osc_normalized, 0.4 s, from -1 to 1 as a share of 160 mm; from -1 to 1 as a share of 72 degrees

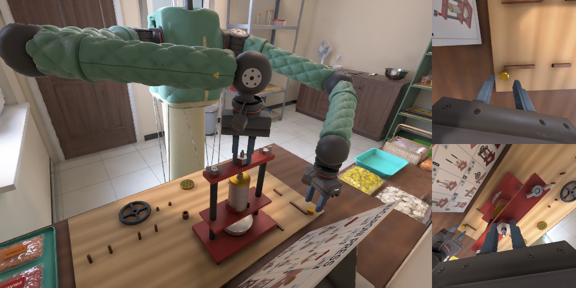R 802 -68 274, -1 0 -100, -42 -91 0, 23. L 833 209 53, 0 0 -100, -100 4 0, 39. Base. Camera 1212 -307 571, -81 33 -49, 36 93 3

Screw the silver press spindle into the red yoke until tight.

[0.001, 0.003, -0.002, -0.006, -0.002, -0.667, 0.99, 0.000, 0.000, 0.000, 0.000, 0.000, 0.000, 0.30, 0.000, 0.000, 0.000]
